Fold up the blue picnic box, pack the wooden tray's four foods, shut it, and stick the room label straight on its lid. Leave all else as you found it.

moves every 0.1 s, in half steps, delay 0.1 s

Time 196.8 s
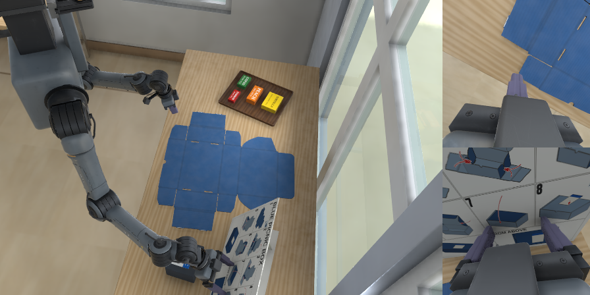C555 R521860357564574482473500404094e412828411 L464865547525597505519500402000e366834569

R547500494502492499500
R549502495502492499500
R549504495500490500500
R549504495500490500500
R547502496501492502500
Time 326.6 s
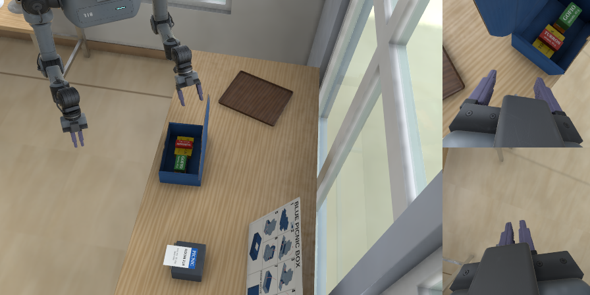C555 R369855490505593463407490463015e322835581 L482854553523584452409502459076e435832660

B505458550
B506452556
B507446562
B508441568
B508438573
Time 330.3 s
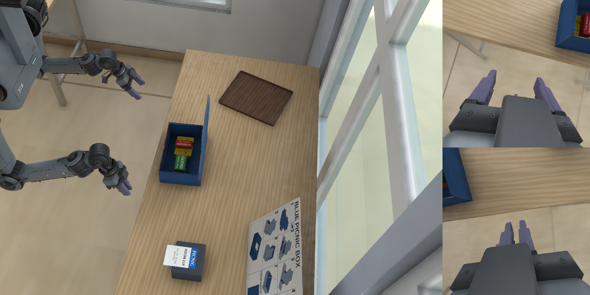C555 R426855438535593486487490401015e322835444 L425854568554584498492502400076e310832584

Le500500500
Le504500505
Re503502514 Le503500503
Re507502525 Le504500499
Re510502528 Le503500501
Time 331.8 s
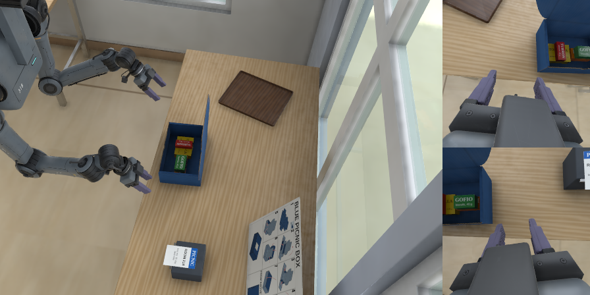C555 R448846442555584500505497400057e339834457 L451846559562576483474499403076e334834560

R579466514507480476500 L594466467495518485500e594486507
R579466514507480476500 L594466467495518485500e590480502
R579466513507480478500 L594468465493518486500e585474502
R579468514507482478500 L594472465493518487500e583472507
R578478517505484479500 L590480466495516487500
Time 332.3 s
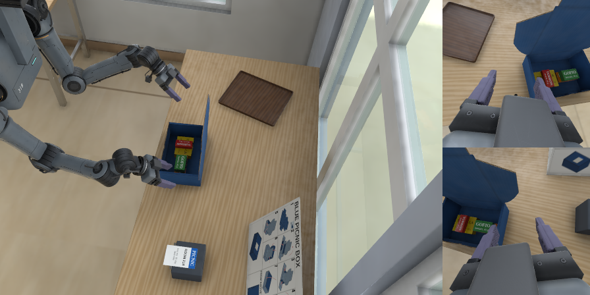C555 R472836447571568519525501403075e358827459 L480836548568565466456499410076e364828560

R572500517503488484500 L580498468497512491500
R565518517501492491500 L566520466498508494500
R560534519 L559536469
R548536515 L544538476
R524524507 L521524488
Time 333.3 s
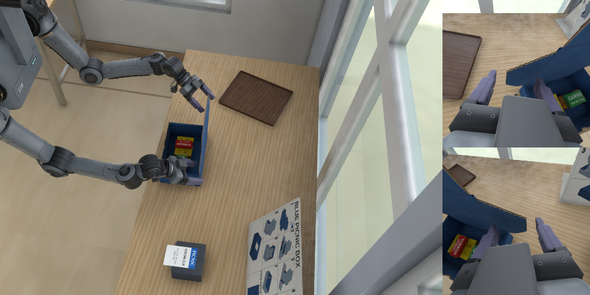C555 R492841453575560526533500406075e366823451 L501841538569560459449500414076e377823566

R500500500
R501500502
hold
hold
hold
R500500513 L499500485
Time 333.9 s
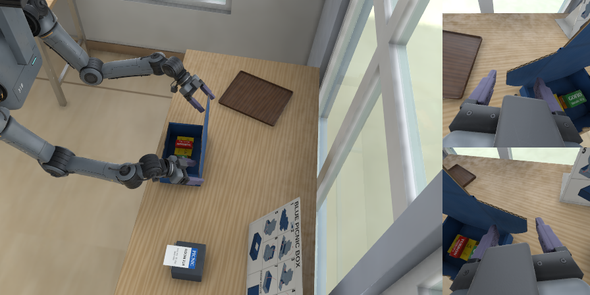C555 R493841453575560526533500406075e366823451 L501841538569560459449500414076e377823566

R502500525 L496500472
R500500525 L495500474
R496500514 L495500487
R488500508 L487500494
R483500506 L480500498
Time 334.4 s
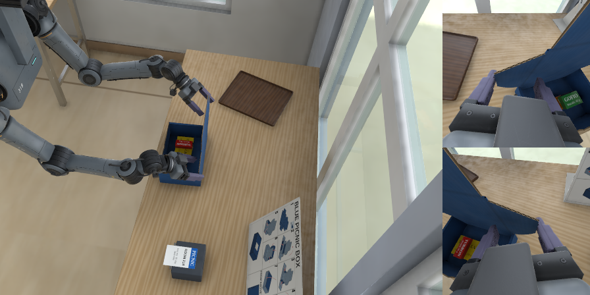C555 R492841457575560526533500406075e365823453 L500841533569560459449500414076e376823564

R479502505 L477502500
R477504506502500499494 L477504500500500500493
R473504507502502499500 L474504499500498500500
R467506509500506500479 L468506499500494500477
R466508512501514502500 L464506496500488500500
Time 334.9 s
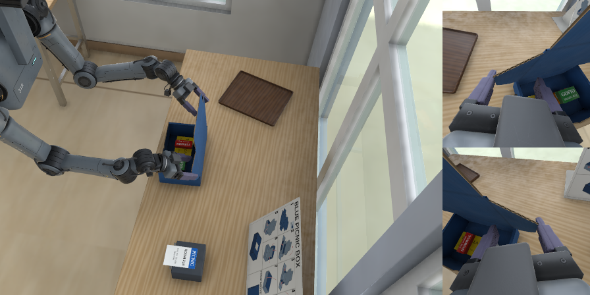C555 R485841458576560524530499405075e358828455 L493841534570560461452500413070e368827564

R467508520501520502467 L462508488501482502471
R471508532502524499500 L466508476499476503500
R475508532502528499482 L472506474500472500485
R483506529500528500500 L478504474500470500500
R490504527500530500487 L484504474500470500488
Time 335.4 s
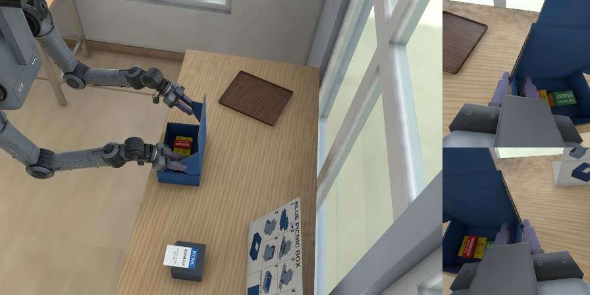C555 R478842464580560508509500400027e347832454 L485842530576560476470500405028e359831567

R497502527500530500500 L491504474500470500500
R497502529500528500484 L493504475500470500483
R499502515500518500500 L495502487500482500500
R499500503 L497500499500494500500
R499500503501500502500 L497500499
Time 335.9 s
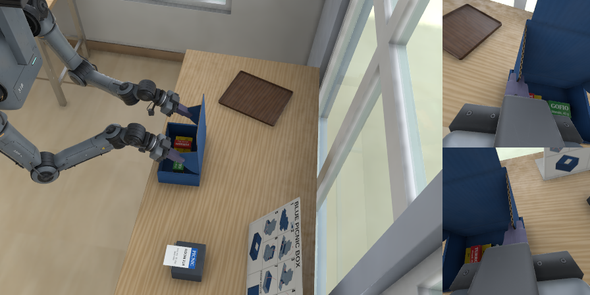C555 R477843468579560489487500401003e351830449 L483843526580560494493500400003e363830570

R498500501 L500500500
R499500498 L501500502
R499500496 L501502502
L501502502
hold
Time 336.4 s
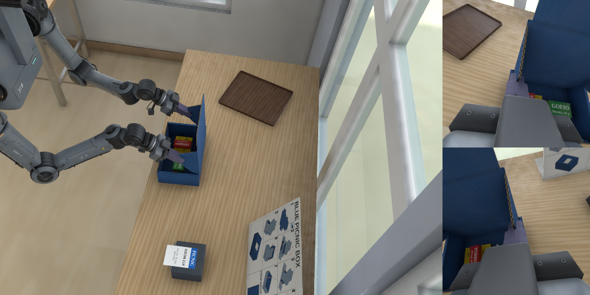C555 R477843468579560490487500401003e351830449 L483843526580560494492500400002e363830571

hold
R492510501497500486500 L492510501499500485500
R482520502497500473500 L484520502497500473500
R473524503497500467500 L473524503497500467500
R475524502497500467500 L475524502497500467500
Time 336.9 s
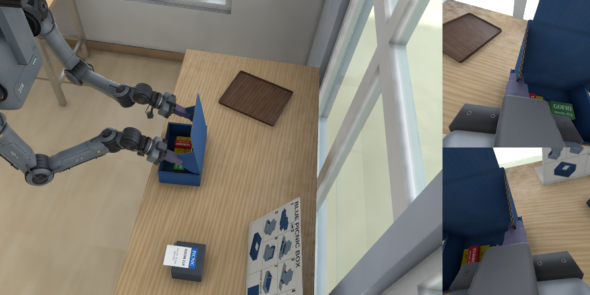C555 R474846468588546489487501401003e342833447 L480846527589545493492500400002e355833575

R480524503496500470500 L482524502496500470500
R482524502496500470500 L482524502496500470500
R482526502498500469500 L482526502498500469500
R484528502498500469500 L484528502498500469500
R485528501496500470500 L485528501497500467500
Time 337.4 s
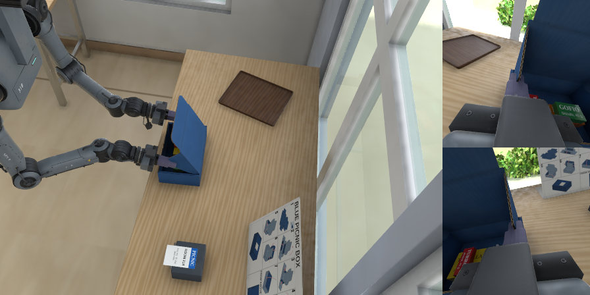C555 R469852468597519488488502401003e334834445 L475852527598519492492499400002e347834578

R488526502496500472500 L487526500496500472511
R492516501498500484500 L492516501498500484500
hold
hold
R498500501500500500500
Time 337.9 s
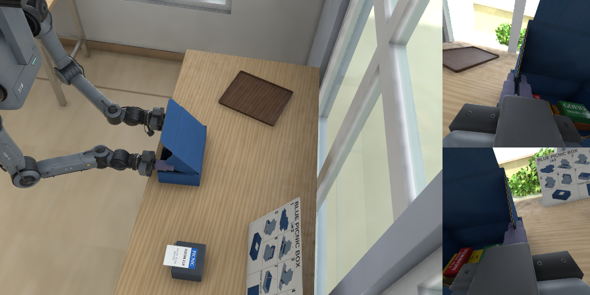C555 R467856469599502488488502401003e332835447 L473856527600502492492499400013e346835577

hold
L494500502
L470500506
L447498519
L455494552
L478486582502502499527
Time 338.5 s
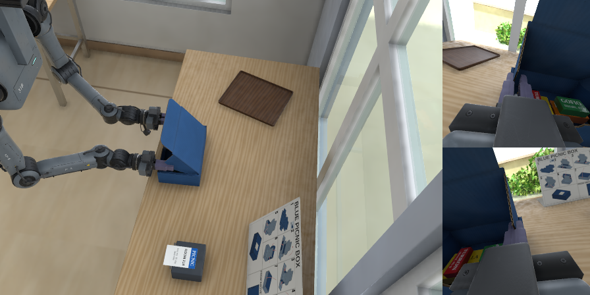C555 R467856469599502488488502401003e332835447 L467856529600502492492499400013e340835580

L498474579510508505500
L506470559519514512500
L508468533524518515500
L508470516527520516500
L509470507527520516500
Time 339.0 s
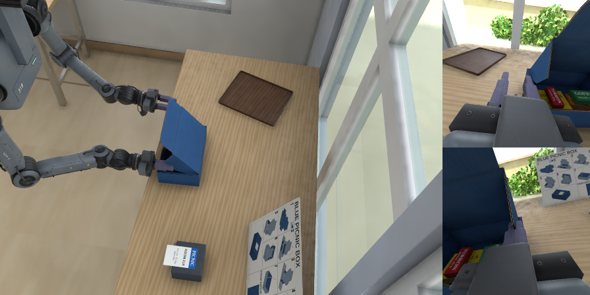C555 R467856469599502488488502401003e332835447 L465850546598511483482510402038e337831602

L510472505527520516500
L510472505527520516500
L510472505527520516500
L510472505525520517500
L510472503525520517500
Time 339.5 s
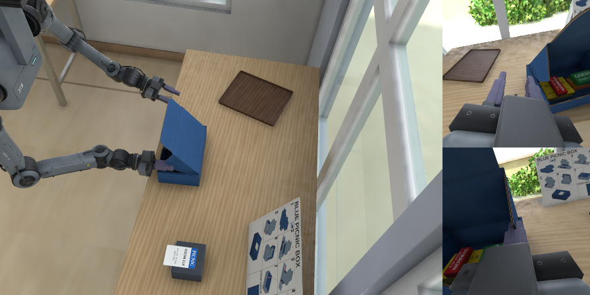C555 R467856469599502488488502401003e332835447 L468842547590532471461530413040e346823617

L510472503527520516500
L509474501528520518536
L508474499526520519500
L509476497525520517500
L511476494528520518500
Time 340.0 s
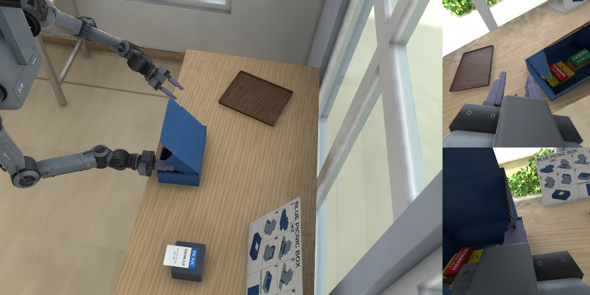C555 R467856469599502488488502401003e332835447 L470834548578553466441542431040e360814624

L511476494528520518500
L510476492528520518500
L509480490528522518500
L512478487528522518500e589446462
L512478485526520519500e589428471
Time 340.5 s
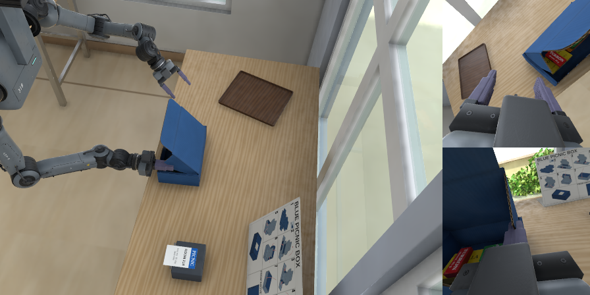C555 R467856469599502488488502401003e332835447 L474827546560574469422546458076e386803615

L514476485528520518500e586414474
L512478485528520518500e581400476
L514476485528520518500e574378480
L514476486527520516500e564368477
L515474488527520516500e553372464
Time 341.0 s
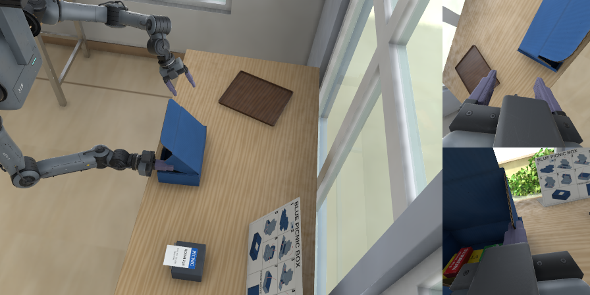C555 R467856469599502488488502401003e332835447 L477822542544588479410540482076e404781610

L512476487528520518500e545380446
L512474487527520516500e536386434
Re500500500 L513474489524518515500e525400427
L509482495516510509500e512442451
Le504484482
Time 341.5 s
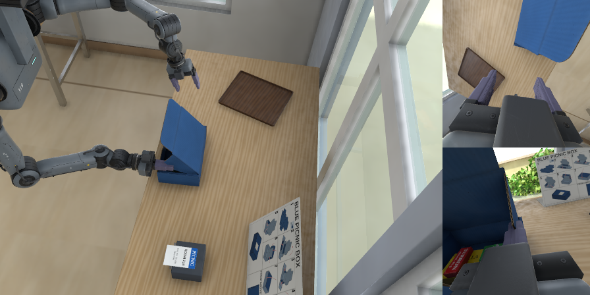C555 R467856469599502488488502401003e332835447 L481814538526596496404527509076e415747594

Re501500504
R501502502
L500502500
hold
hold
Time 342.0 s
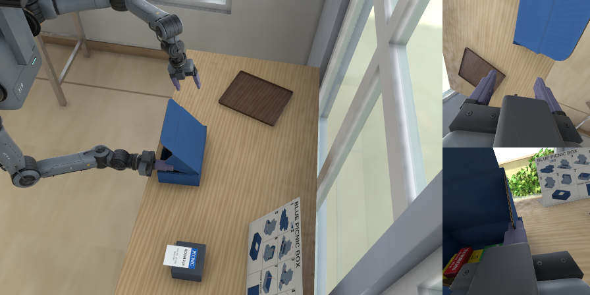C555 R467856469599502488488502401003e332835447 L481814538526597498404526510076e415747593

L495502457e505474466
L492502416e508458433
L489500398e506456415
L489500402e500456411
L485502410e496466417
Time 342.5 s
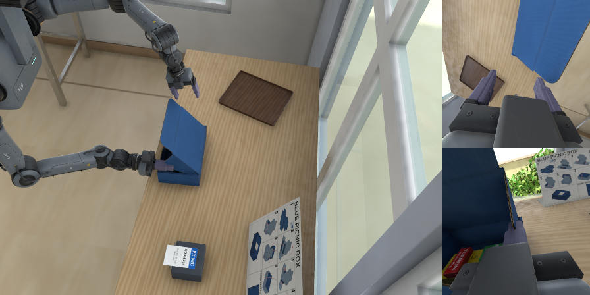C555 R467856469599502488488502401003e332835447 L480814523526597497404526510076e417740581

L480508418e493474426
L473516435e493484445
L469522454e496498472
L467530478
L467538497499502503500
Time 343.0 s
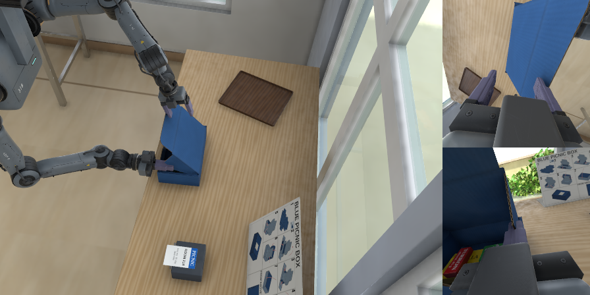C555 R467856469599502488488502401003e332835447 L474817504526597498404526509076e415735564

L471546502500500506500
L475554502501500508500
L482558502501500510500
L488556502500500513504
L500554500501500515500
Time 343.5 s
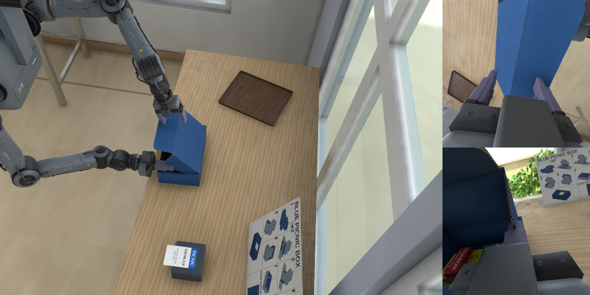C555 R467857469599501488488502401003e332835447 L467830503520598498402520510075e416743564

L512552498501500515492
L520548497
L521540499501502496472
L515528501500502481500
L509514501496500472500
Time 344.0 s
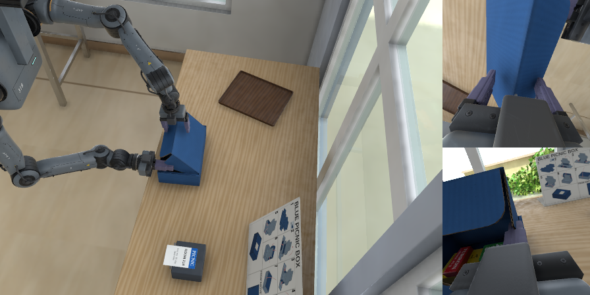C555 R467857469599502488488502401003e332835447 L470841503513599499401513510079e415749557

R501496502 L506506500496498478500
hold
hold
L500502500
hold
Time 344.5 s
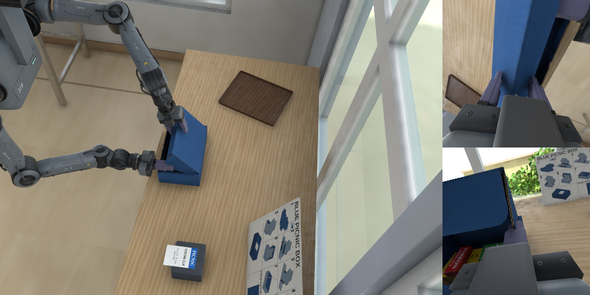C555 R467856469599503488488502401003e332835447 L471842503526596498404526509052e417749563

hold
R500498500499500498511
hold
hold
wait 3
R485500501
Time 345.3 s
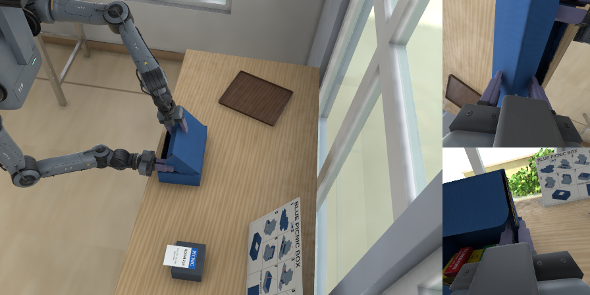C555 R467856469599502488488502401014e332835447 L472842503526596498404527509052e417749563

R463500503
R449500486
R453496457
R465490432
R474488420
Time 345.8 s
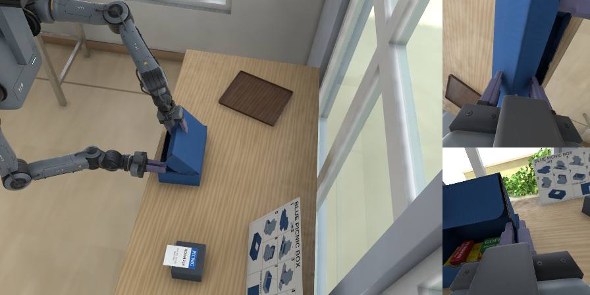C555 R458855463599502488488502401014e321835439 L471842503526596498404527509053e417749563

R481490439 L496510501499500492500
R491494469 L489524504497502480500e504502528
L480534505496502470500
L481536507497500467500
L483536506497500467500
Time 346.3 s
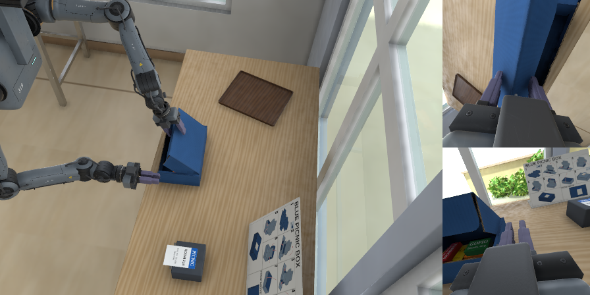C555 R454853453599502488488502401014e318833433 L469847503542591495410542510052e417751569

L485536505498500469500
L487536505496500472500
L489534504497500473500
L489528504499500485523
L485522505502500506500
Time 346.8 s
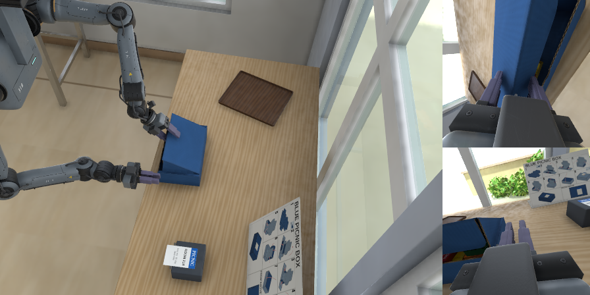C555 R454853453599502488488501401014e318833433 L465855503565576493424565508053e417758570

L485514505504500522500
L484506503504500530500e502490499
L486502503503500533500e501488496
R500500500 L487498500504500535500
L488506502503500527500
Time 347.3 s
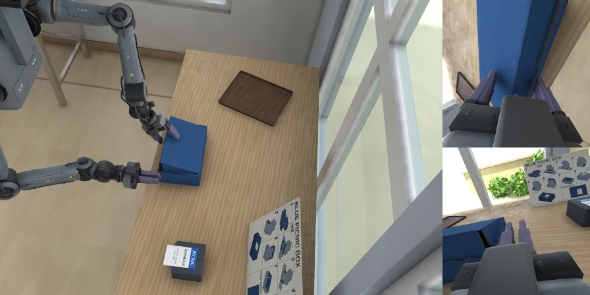C555 R454854453599502488488502401014e318834433 L461858504548587495413549509076e417757570

L487524500500500513500
L486538503
L488540502501500502500
L494536500
L496534499
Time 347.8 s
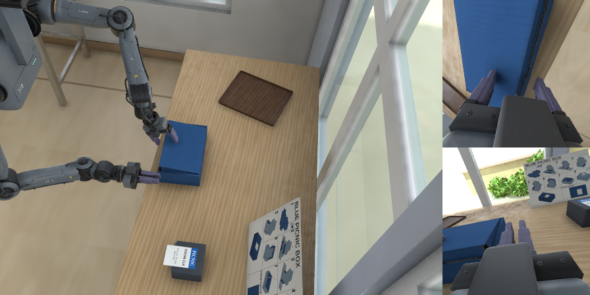C555 R454853453599502488488501401014e318834433 L458864505537593496408538510076e417760569

L496524499
hold
L500490500
L500468500
L502450499e505464507
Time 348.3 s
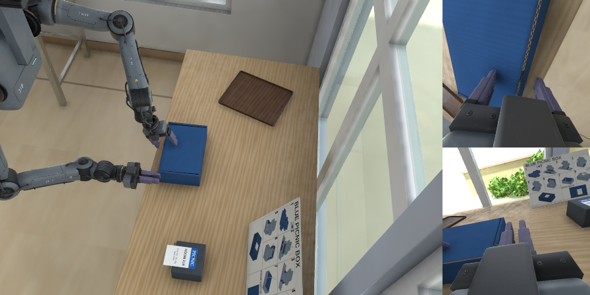C555 R454854453599502488488501401014e318834433 L457867505537593496408537510076e417762569

L500446500
L503446501
L501448502
L500460500
L500482500
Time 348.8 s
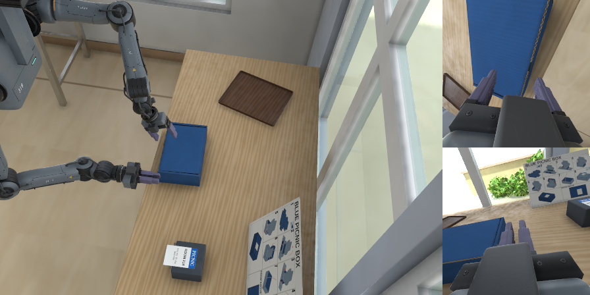C555 R454853453599502488488502401014e318834433 L458853505537593496408537510076e417754571

hold
hold
hold
R495496479517502500523 L518492490501500497460
R488494455532504499500 L534484482500500494460
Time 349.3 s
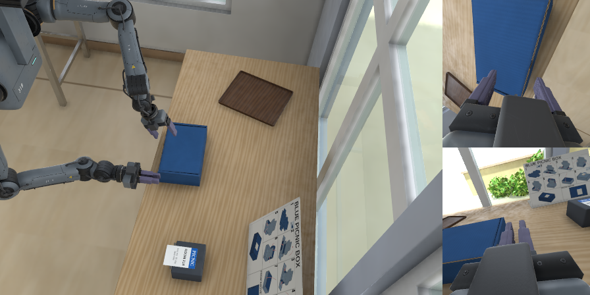C555 R454853452599502488488503401014e318834433 L458851505537593496408537510076e417753571

R486492443536506500500 L539482478498500494460
R485494446536506500500 L539484480500500494500
R486492450538506499500e477492478 L540482482500500494460
R486494448536506500500 L539482480500500494463
R487492445536506500500 L541482477499500492500e498492471
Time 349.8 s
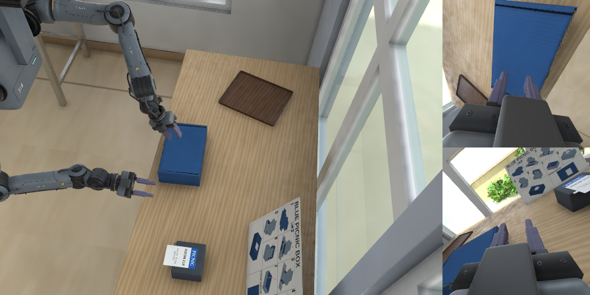C555 R451851438598507484482537409037e311832429 L469846499542591496410542509036e417752565

R488494447536504500500 L539484480497500492500e496492476
R488496447536504500500 L540484482498500494500
R490498446539506501500 L540484482500500494500
R493498445539506501500 L539482478500500494500
R495500443536506500500 L536484481500500494500
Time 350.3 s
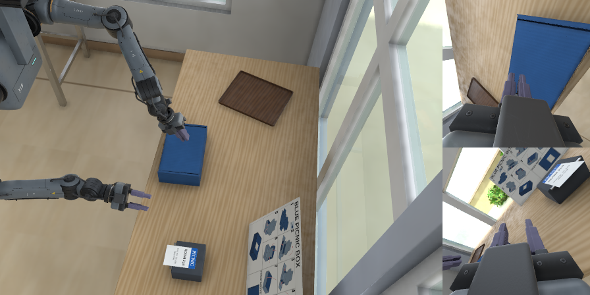C555 R447850423597514483478566428037e306830424 L480842493548588495413548509008e416751558

R496502442536506500500 L522490490
R496506442536504500500
R498508441536504500500
R500508439536506500500
R503510435537506502500
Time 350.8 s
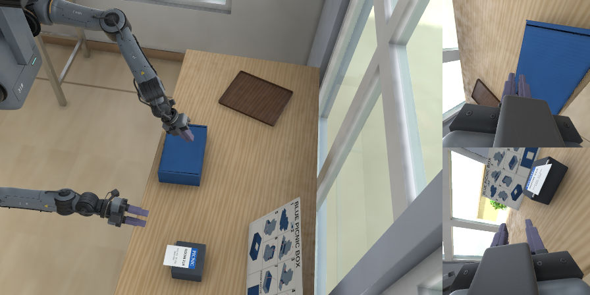C555 R447851407597520484475586456037e304827420 L484840491550587495414550509008e415751554

R505512437539506501500
R505512435538506499500e515492476
R505512437536506500500
R507512436536504500500
R507514440534504501500
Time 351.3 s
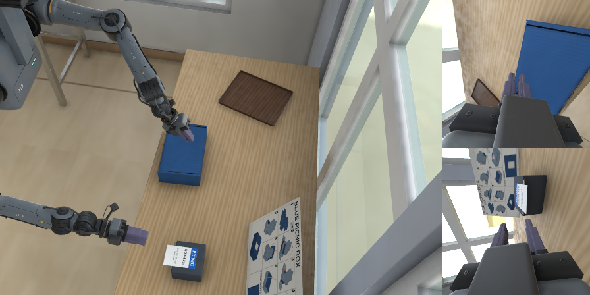C555 R448855389596526487473596490037e307825414 L484840491550587495414550509008e415751554

R504508463522504501500
L500500500
hold
hold
R520520497499500492500
